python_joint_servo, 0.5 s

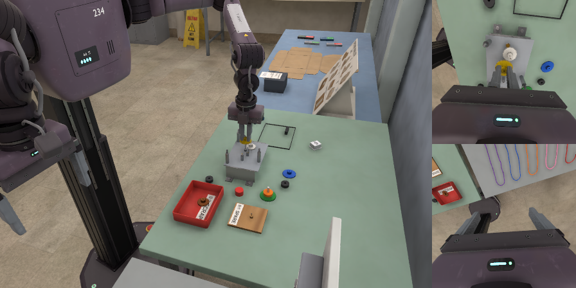R joints -17 127 18 114 -72 31 131, 417 -358 360, 0 0 -100, 0 -100 0, 110. L joints 92 56 -118 104 -63 -5 59, 433 281 109, 0 0 -100, 98 22 0, 12. Torso joints 866. Base. Camera 845 -512 711, -46 68 -58, 85 53 -5
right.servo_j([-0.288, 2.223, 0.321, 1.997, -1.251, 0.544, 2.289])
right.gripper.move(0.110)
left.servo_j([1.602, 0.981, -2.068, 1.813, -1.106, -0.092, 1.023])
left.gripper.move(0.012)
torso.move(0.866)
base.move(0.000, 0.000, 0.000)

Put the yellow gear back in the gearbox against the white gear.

left.servo_j([1.573, 0.967, -2.073, 1.788, -1.079, -0.102, 1.012])
left.gripper.move(0.000)
